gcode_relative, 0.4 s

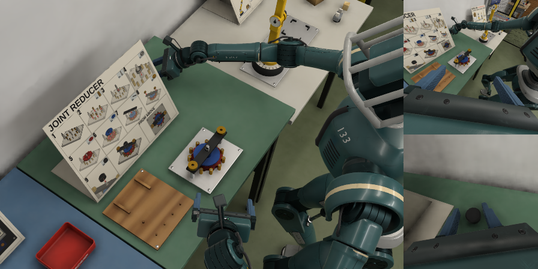R 736 -323 39, 82 14 -56, 18 -98 1, 51. L 368 266 321, 13 -85 -51, -99 -13 -3, 110. Base. Camera 340 815 1363, 10 -57 -82, -97 -23 4

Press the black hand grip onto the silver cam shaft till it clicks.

T1 G91 G1 X1.5 Y-0.5 Z-9.1
